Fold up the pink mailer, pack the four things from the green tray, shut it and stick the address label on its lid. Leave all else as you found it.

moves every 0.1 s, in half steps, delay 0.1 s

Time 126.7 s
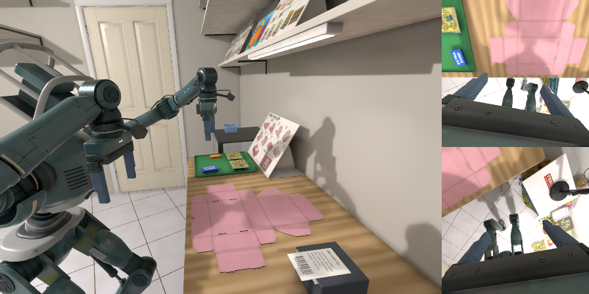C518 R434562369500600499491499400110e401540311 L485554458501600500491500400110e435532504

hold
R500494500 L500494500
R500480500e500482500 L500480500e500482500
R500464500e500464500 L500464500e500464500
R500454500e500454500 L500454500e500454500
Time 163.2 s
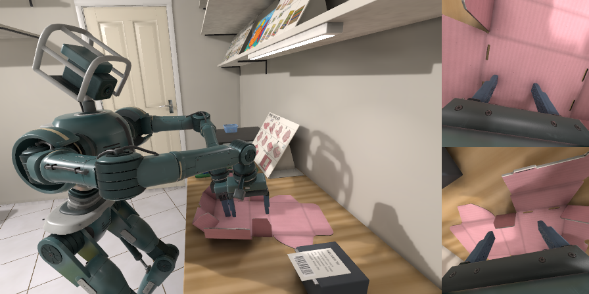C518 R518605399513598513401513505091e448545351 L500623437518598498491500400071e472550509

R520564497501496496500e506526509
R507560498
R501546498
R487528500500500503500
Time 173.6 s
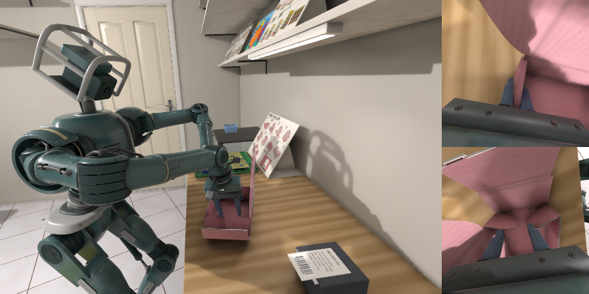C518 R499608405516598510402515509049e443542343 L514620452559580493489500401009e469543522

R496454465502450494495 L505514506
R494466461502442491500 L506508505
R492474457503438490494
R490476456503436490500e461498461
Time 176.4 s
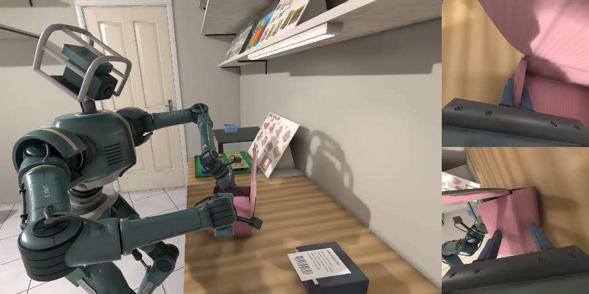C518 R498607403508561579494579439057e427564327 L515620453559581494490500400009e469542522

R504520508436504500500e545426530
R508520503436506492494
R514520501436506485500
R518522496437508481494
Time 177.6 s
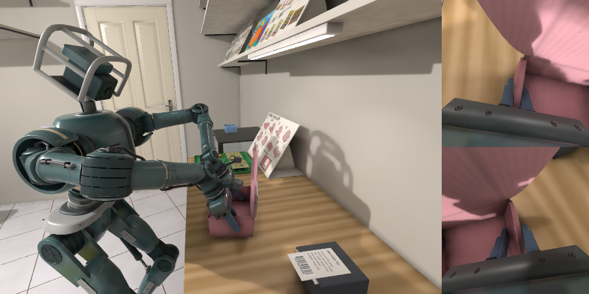C518 R506618402549587496491501400026e444542344 L515620453558581495492500400009e469543522

R512510487498502486500
R508506489498502496494
R506506489497502500500
R506504489497502500494
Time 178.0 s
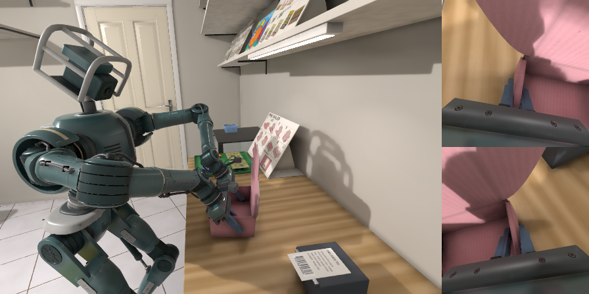C518 R508619401558581496492502400017e443544343 L515620453558581495492500400009e469543521

hold
R504502491497502500495
hold
R504504491
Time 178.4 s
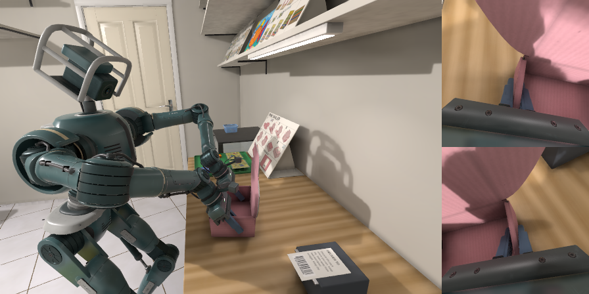C518 R508619401558581496492501400013e443544343 L515620453558581496492500400009e469543521

R504514491
R504524491498502499496
R503534492
R502542494499504504497
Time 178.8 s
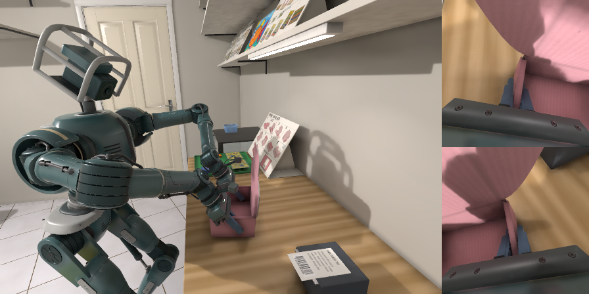C518 R508620401560580496492501400010e443545343 L515620453558581496492500400009e469543521

R502546494
R502552494501504506497
R502554494
R502556494499502504504
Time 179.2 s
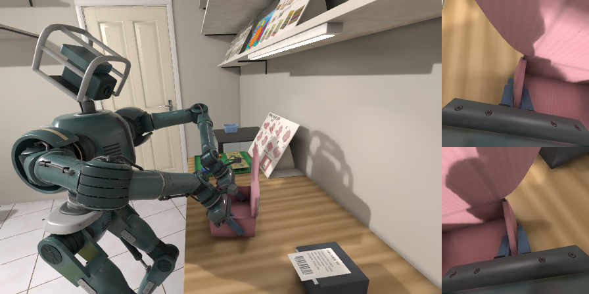C518 R508621401560580496492501400010e443546343 L515620453558581496492500400009e469543521

hold
hold
hold
hold
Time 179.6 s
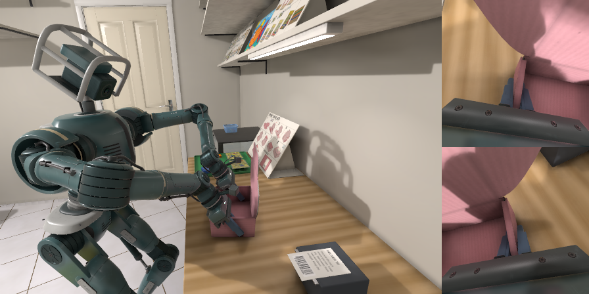C518 R508622401559581495492500400010e444546344 L515620453558581496492500400009e469543521

hold
hold
R506504499500500500500 L506504499500500500500
hold
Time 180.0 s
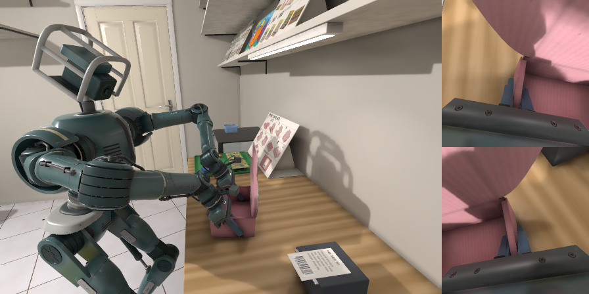C518 R508622401558581496493500400009e444546344 L515620453558581496493500400009e469543521

R504504501
hold
hold
R500500500500500500500 L500500500
hold
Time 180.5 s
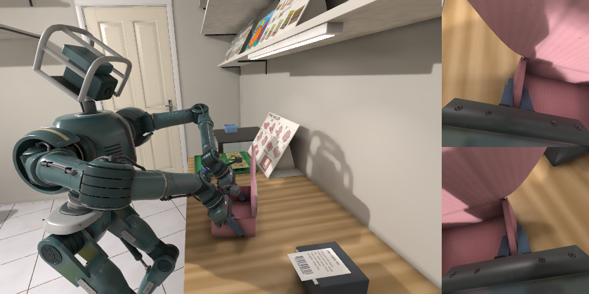C518 R509622401558582496493500400009e444546343 L516620453558581496493500400009e469543521

hold
hold
R500502500500500500517 L500502500500500500517
hold
R501502498
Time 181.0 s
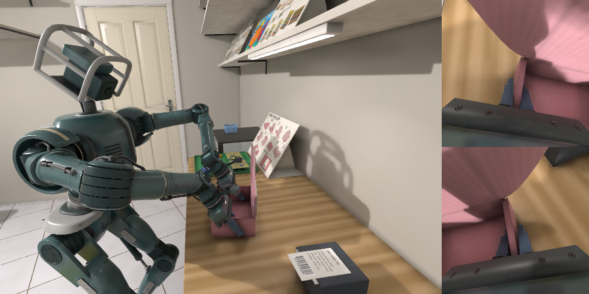C518 R509622401558582496493500400018e444545343 L516620453558581496493500400014e469543521

hold
R501502498 L500502500
R501494496500506497500 L497494500501504498500
R498482493501506498503 L493482502500504500504
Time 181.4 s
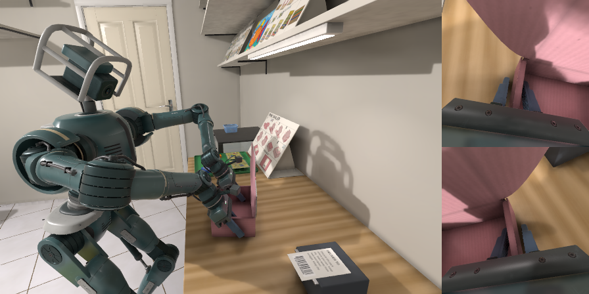C518 R509621401558582495493500400026e444545343 L515620453558581496492500400026e469543521

R488462496503502510500 L485460504502502511500
R477444498502500524507 L476438505503498527508
R463424490504498538500 L465422517502496541500
R448412476508496546500 L457414531502492548515
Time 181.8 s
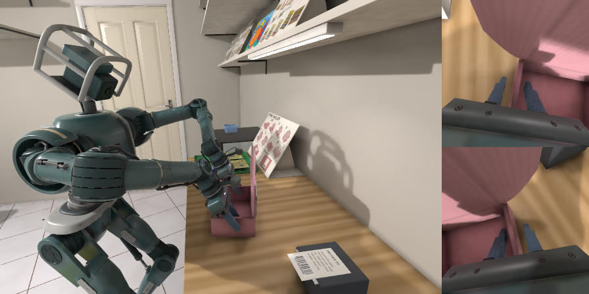C518 R505612399548588495490500400034e442540342 L511610454547588496492500400038e468537524

R433426453516490539500 L459440539500480544500
R426452425521484528500 L467474545498468536520
R423468409523482522500 L475492554497462530500
R423472409526482519500 L477496558497462525515
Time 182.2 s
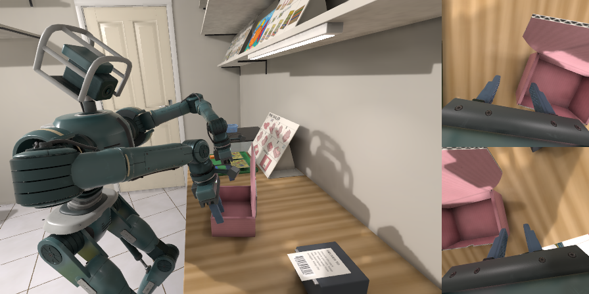C518 R491598387524597510498511401034e429534330 L503599463519598500509499400066e464531530

R434476421523484517500 L483498570496458522500
R448484439518488513500 L489500579497456518509
R472492467510492507500 L497502595498454513500e463504560
R491498488 L504504610497452510505e455504564
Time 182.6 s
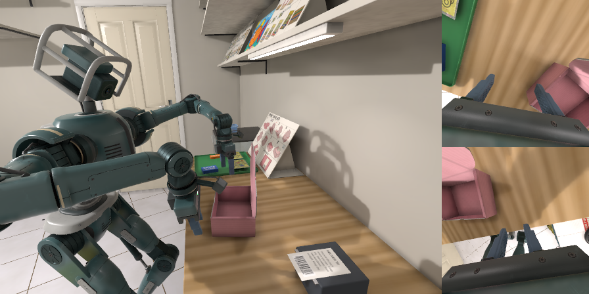C518 R478593372512596527506526404034e410539316 L500599479504600501540499408085e459532540

Re497492500 L510504624498450506500
L514506632500450503504
L516506636502448501500
R498502499 L517508642503446500505
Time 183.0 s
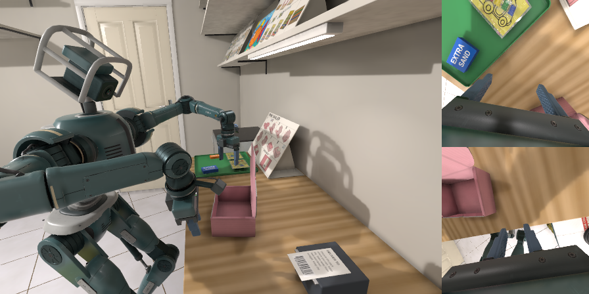C518 R477593372511596527506526404034e408539316 L503600506500600500571500430094e448535555

L517510642503446500500e451516543
L517508642502448501504e459510532
L520506641500448500500
L518508640501448498505
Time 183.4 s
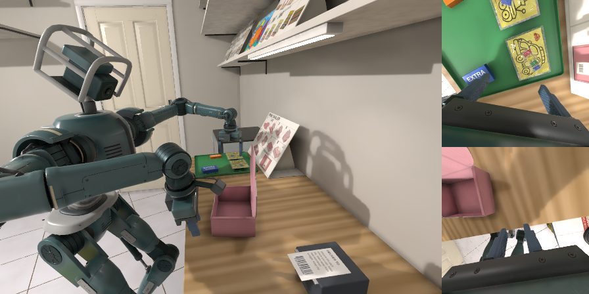C518 R477593372511596527506526404034e408538316 L506601538499600500593500463103e438538564

L518508640503448500500
L518506637503448500500
L516504616503456500500
L513504587503468500500
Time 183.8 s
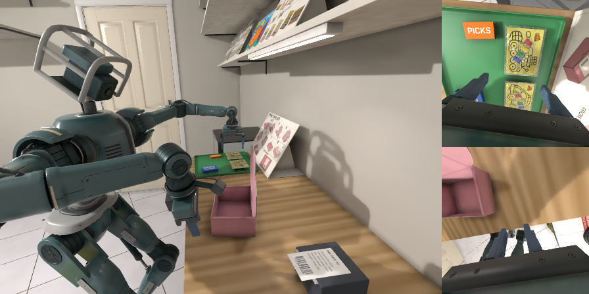C518 R477593372511596527506526404034e408539316 L510603568500600500600500502108e435542567

L508502546501482498500
hold
L502500501
hold
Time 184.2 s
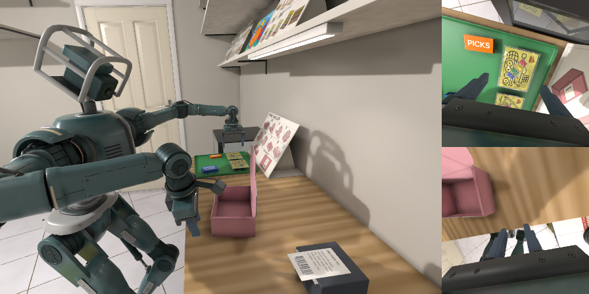C518 R477593372511596527506526404034e408539316 L511603576500600500599500514108e437543566

hold
hold
L503500500
hold
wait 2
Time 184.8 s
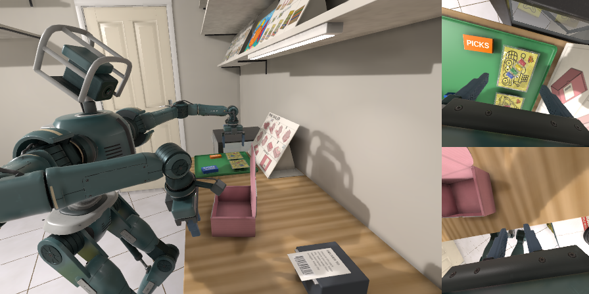C518 R477593372511596527506526404034e408539316 L512603576500600500599500514108e437543565

L500522503
L504544505500502500500e512506494
L502558507
L502560504
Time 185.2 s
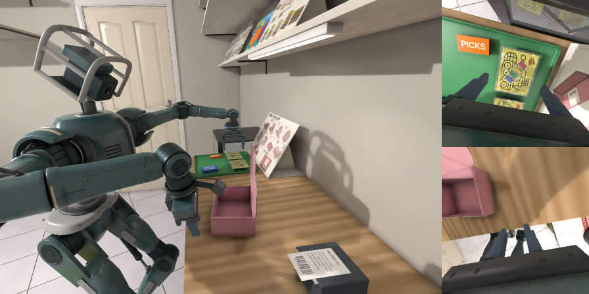C518 R477593372511596527506526404034e408538316 L512609577500600500599500513108e438543565

L500552503500500500500
L502536501500500500483
L500518500
hold
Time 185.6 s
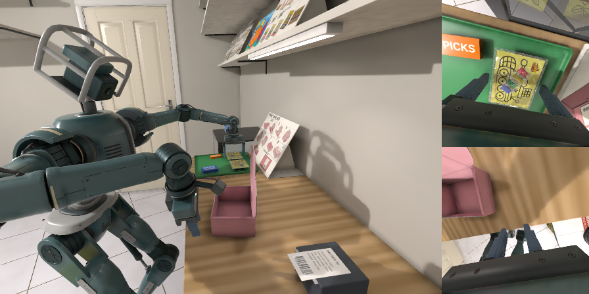C518 R477593372511596527506526404034e408538316 L512619578500600500599500513102e441547564

hold
hold
hold
L500478500
L501454498500502500500
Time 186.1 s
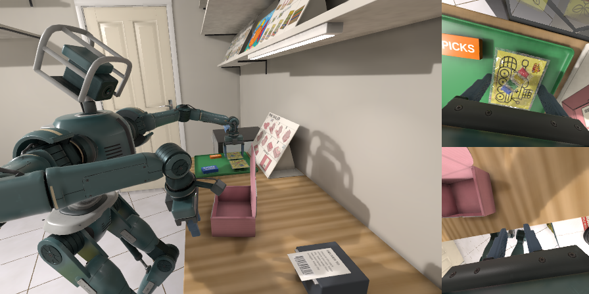C518 R477593372511596527506526404034e408538316 L512619578500600500599500513095e440547564

L498438486500506500500
L497436468500512500500
L491450431500526500500
L487470396499538502500
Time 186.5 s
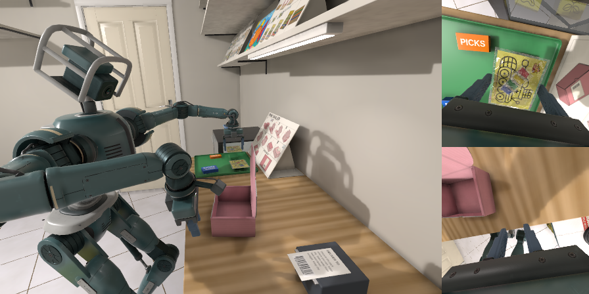C518 R477593372511596527506526404034e408538316 L512606572501600500600499505095e438543565

L483484378499546502500
L483488368499550502500e504484495
L483490365499550502500e514480488
L482490363499552502500
